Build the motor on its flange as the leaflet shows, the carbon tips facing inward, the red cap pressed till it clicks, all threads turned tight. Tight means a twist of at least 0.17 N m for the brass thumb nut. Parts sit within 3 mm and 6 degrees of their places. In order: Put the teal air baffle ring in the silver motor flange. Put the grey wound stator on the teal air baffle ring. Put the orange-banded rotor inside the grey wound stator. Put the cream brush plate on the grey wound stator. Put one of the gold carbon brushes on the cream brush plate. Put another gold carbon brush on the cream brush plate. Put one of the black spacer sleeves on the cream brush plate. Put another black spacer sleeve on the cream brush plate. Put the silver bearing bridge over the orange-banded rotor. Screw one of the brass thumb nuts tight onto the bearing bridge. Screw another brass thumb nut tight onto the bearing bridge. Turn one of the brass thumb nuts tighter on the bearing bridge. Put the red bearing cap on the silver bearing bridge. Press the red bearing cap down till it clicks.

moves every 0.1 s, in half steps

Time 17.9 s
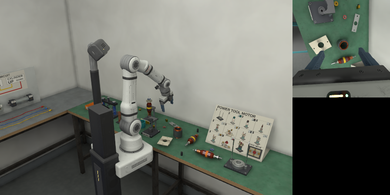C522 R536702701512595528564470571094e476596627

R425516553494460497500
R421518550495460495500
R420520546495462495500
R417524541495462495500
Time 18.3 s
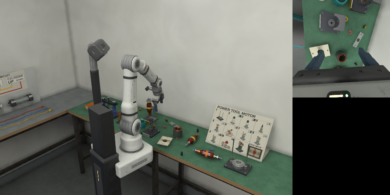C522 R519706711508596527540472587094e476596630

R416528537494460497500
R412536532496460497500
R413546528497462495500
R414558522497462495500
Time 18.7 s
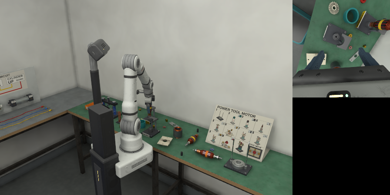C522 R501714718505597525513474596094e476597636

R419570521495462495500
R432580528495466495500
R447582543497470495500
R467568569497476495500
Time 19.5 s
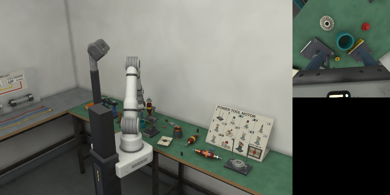C522 R484738745503598521478480596094e476610673

R499504524
hold
hold
hold
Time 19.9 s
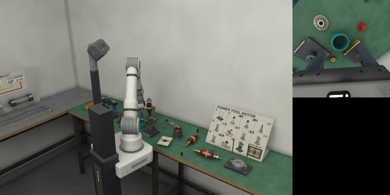C522 R484739748503598521478480595094e477611675

hold
R502526509487500502500
R503552517475500503500
R503572519473500503500
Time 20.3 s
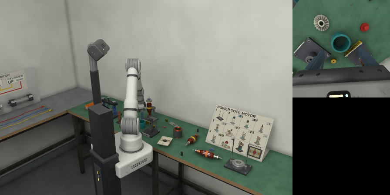C522 R485744749502599513478488597094e477616682

R502570511477500502500
R500568502486500501500
R499564504491500502500
R500552502496500501500
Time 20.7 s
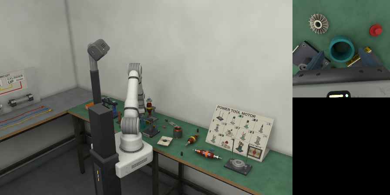C522 R485759751500600501478499597094e479627694

R500534500
R500516500
R500506500
hold
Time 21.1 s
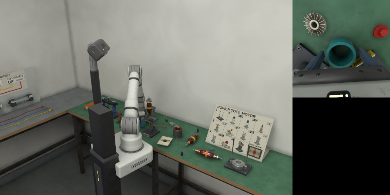C522 R485763751500600500478500598094e479630697

hold
R500498500500500500460
R500498500500500500460
R500498500500500500460
R500500498500500500460
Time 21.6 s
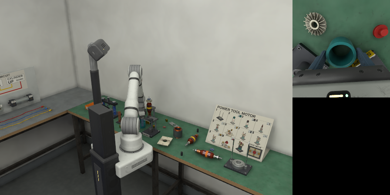C522 R485763751500600500478500598076e479630697

R500500500500500500460
R500500500500500500490
R500496500500500500490
R498474498500500500490
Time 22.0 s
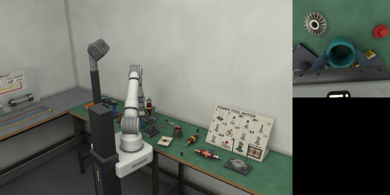C522 R485763751500600500478500598073e479630697

R496448497
R496420489
R501404482
R513398472500502502500
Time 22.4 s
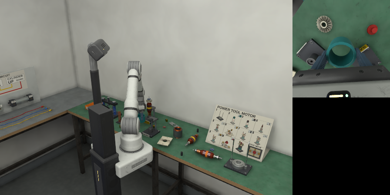C522 R485746749500600500478500598073e478620687

R528402460500506502500
R541412453500510500500
R549420446500512500500
R556428439500514500500
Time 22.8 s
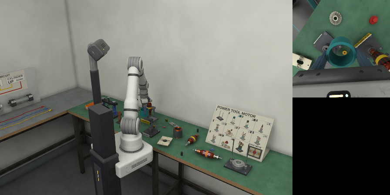C522 R492729740499600501484499599073e480609671

R563436437498518500500
R568444433498520500500
R572450434500522500500
R574454433500524500500
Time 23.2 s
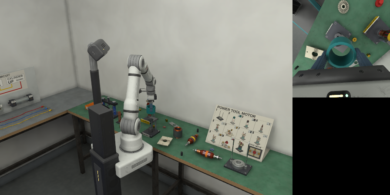C522 R508716724499600501500499600073e483602656

R576458431498526500500
R576464431498526500500
R579468429500528500500
R580470430500528500500
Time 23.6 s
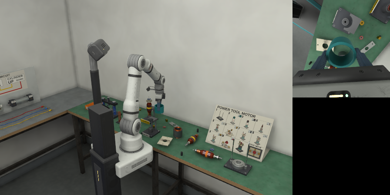C522 R524709710498600502520499598073e484599644

R580472430498530500500
R580476430498530500500
R582478430498530498500
R585480429500530498500
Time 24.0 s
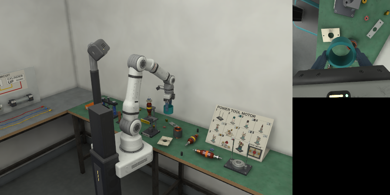C522 R539704697498600501538499593073e485598637

R584480431500532498500
R584482431498532500500
R585486429498530500500
R587488429498528500500
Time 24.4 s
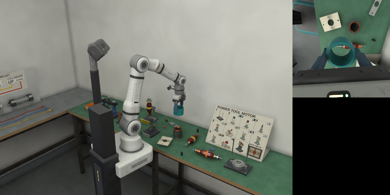C522 R558700680499600502559499580073e489598634

R585488429498528500500
R585490429498528498500
R587492429500528498500
R587492429500526500500
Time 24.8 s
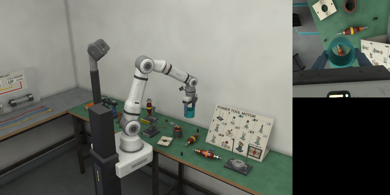C522 R573698667499600502573499569073e497600633

R587494429498524500500
R587496429498524500500
R587496429498522498500
R585496429498522498500
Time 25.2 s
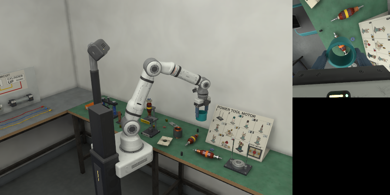C522 R592697652499600501583500555073e508603631

R585498429498520498500
R585498429500520500500
R585500429500518500500
R584502431498518500500
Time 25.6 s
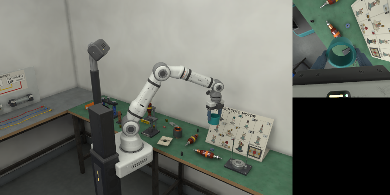C522 R612697635499600501591500541073e522609627

R582504430498516498500
R585504429498516498500
R583506428500516500500
R583508428500514500500
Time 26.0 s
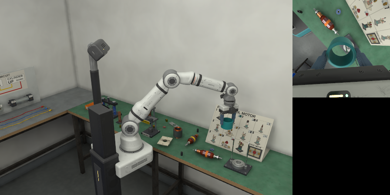C522 R629698621499600501595500530073e536620622

R582510430498514500500
R578512431498512498500
R570516440498510498500
R549522454500508498500
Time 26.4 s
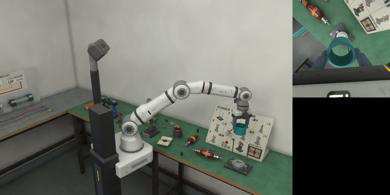C522 R645701607500600500597500522073e551635616

R530524473
R512514488500502500500
hold
hold
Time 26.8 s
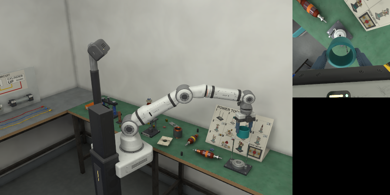C522 R647704605500600500598500521073e555641614

hold
hold
hold
R493508495
R488520490
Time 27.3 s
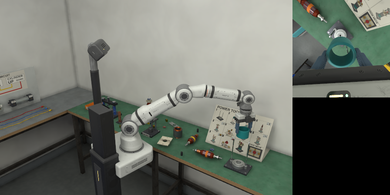C522 R647704605500600500598500521073e554641614

R489552492
R496580497
R500600500
R500600500
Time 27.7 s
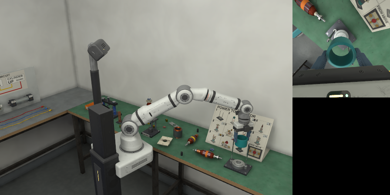C522 R646719604500600500598500521073e555642613

R498600500
R500598500
R500596500
R500590500
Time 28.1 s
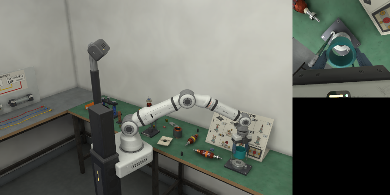C522 R646743604500600500598500521073e559649612

R498574500
R500554500
R500526500
hold
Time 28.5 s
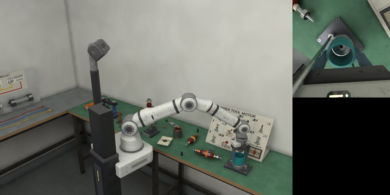C522 R646752604500600500598500521073e562654612

R498498500
hold
R500500500
R502500500498500500500
R502502500
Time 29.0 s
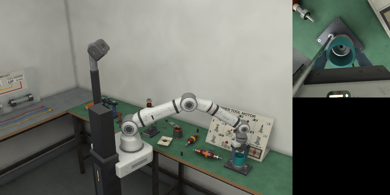C522 R646752604500600500598500521073e562654612

R502504500
R500508500
R500508500
R500508500
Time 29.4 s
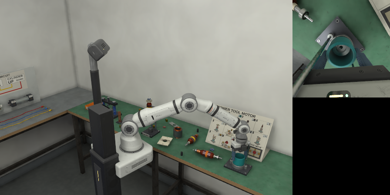C522 R646754604500600499598500521073e562655612

R500508500
R500508500
hold
R500500500
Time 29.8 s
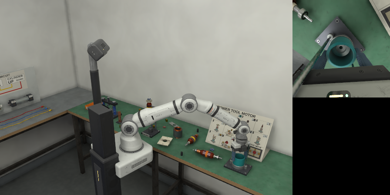C522 R646755604500600500598500521073e563656612

hold
hold
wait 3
R500500500500500500521
hold
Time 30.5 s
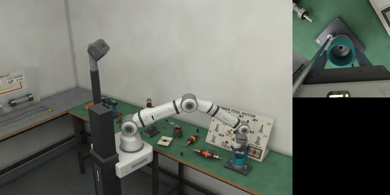C522 R646754604500600500598500521073e563656612

hold
hold
hold
hold
